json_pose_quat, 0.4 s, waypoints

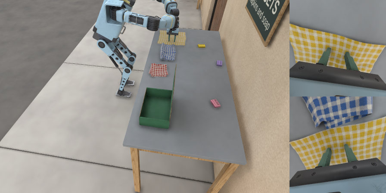R 549 -88 13, 0 1 -100, -100 3 0, 42. L 550 73 13, 0 0 -100, 100 -1 0, 44. Base. Camera 545 -1827 973, -11 69 -71, 99 15 0
{"right": {"position": [0.549, -0.088, 0.013], "rotation": [0.003, -0.695, 0.719, 0.003], "gripper": 0.042}, "left": {"position": [0.550, 0.073, 0.013], "rotation": [0.000, 0.712, 0.702, 0.002], "gripper": 0.044}, "base": [0.000, 0.000, 0.000]}

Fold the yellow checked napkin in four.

{"right": {"position": [0.549, -0.088, 0.010], "gripper": 0.038}, "left": {"position": [0.550, 0.073, 0.010], "gripper": 0.037}}
